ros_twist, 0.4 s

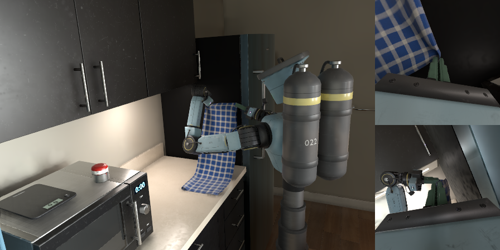R 397 100 1323, 77 55 32, 63 -73 -26, 3. L 526 236 1334, 71 -50 -49, 70 43 58, 2. Camera -1141 861 1678, 93 -27 -26, -30 -95 -7

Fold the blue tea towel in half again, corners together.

right_twist: {linear: {x: 0.008, y: -0.006, z: 0.027}, angular: {x: -0.05, y: -0.09, z: -0.06}}
right_gripper: {position: 0.000}
left_twist: {linear: {x: 0.004, y: -0.006, z: 0.024}, angular: {x: -0.08, y: -0.13, z: 0.00}}
left_gripper: {position: 0.000}
